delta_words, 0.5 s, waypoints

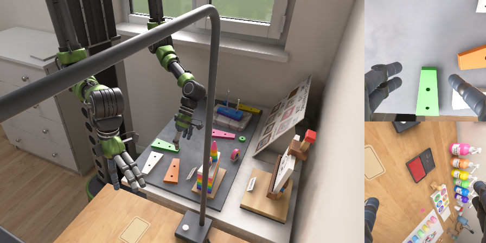R -157 579 493, 35 76 -55, 58 -64 -51, 126, tips 0 -75 146, 12 74 147, -12 74 147. L -2 761 892, -7 100 5, -49 1 -87, 64, tips 0 41 145, 12 -40 146, -12 -40 146. Base. Camera 835, 0 59 81, 100 0 0

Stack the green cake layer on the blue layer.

R right 1i500500500m500500500 L left 33 down 21 away 6 tipaway 1 cw 2 open 1t500501499i500500500m500499500 B500500500
